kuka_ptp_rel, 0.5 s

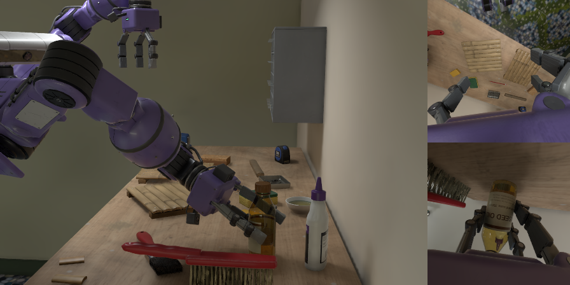R joints 78 122 -76 127 29 -75 124, 475 -634 65, 37 -80 -47, 91 42 0, 52. L joints 161 46 -79 81 -52 108 -103, 484 -65 376, 0 0 -100, 0 100 0, 128. Torso joints 338. Camera -132 -1365 413, 55 82 -18, 83 -55 0

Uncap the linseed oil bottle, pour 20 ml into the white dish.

R: PTP_REL {A1 1.02, A2 2.67, A3 2.00, A4 1.25, A5 2.82, A6 0.12, A7 -2.63}
R: GRIP(46.0)
